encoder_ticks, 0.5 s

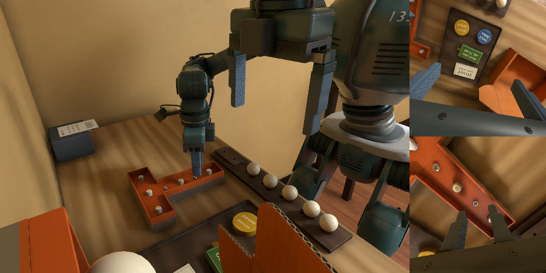R joints 58 41 -61 104 -112 102 97, 452 -191 61, 0 0 -100, -68 -74 0, 33. L joints 114 16 -94 71 -69 99 -124, 509 62 307, 0 0 -100, 0 100 0, 110. Torso joints 404. Base. Camera 784 272 452, -54 -70 -48, -78 63 -4
2704,2514,1359,3226,771,3206,3147,33,3341,2231,975,2858,1261,3179,637,110,404,0,0,2048

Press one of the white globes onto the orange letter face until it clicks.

2797,2519,1237,3435,855,3205,3397,46,3341,2231,975,2857,1261,3180,636,110,403,0,0,2048
